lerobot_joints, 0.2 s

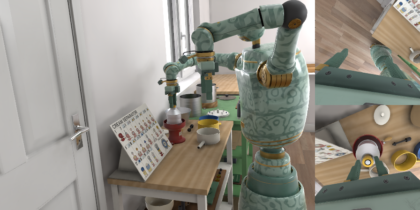R joints 109 51 -105 103 -115 98 -134, 496 -265 227, 0 0 -100, -43 -90 0, 40. L joints 8 138 5 111 164 -91 45, 391 380 424, 0 0 -100, 0 -100 0, 110. Torso joints 288. Base. Camera 554 1473 662, 2 -97 -24, -100 0 -8
{"right_j1.pos": 109.5, "right_j2.pos": 51.4, "right_j3.pos": -105.3, "right_j4.pos": 103.4, "right_j5.pos": -115.5, "right_j6.pos": 97.7, "right_j7.pos": -133.7, "right_grip.pos": 37, "left_j1.pos": 8.2, "left_j2.pos": 138.1, "left_j3.pos": 4.7, "left_j4.pos": 111.1, "left_j5.pos": 163.6, "left_j6.pos": -91.1, "left_j7.pos": 44.9, "left_grip.pos": 100, "t1.pos": 287.8, "forward.pos": 0.0, "left.pos": 0.0, "turn_left.pos": 0.0}

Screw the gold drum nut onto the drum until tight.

{"right_j1.pos": 109.6, "right_j2.pos": 51.5, "right_j3.pos": -105.3, "right_j4.pos": 103.6, "right_j5.pos": -115.5, "right_j6.pos": 97.7, "right_j7.pos": -133.6, "right_grip.pos": 0, "left_j1.pos": 8.3, "left_j2.pos": 138.1, "left_j3.pos": 4.7, "left_j4.pos": 111.1, "left_j5.pos": 163.6, "left_j6.pos": -91.1, "left_j7.pos": 44.9, "left_grip.pos": 100, "t1.pos": 287.8, "forward.pos": 0.0, "left.pos": -0.1, "turn_left.pos": 0.0}
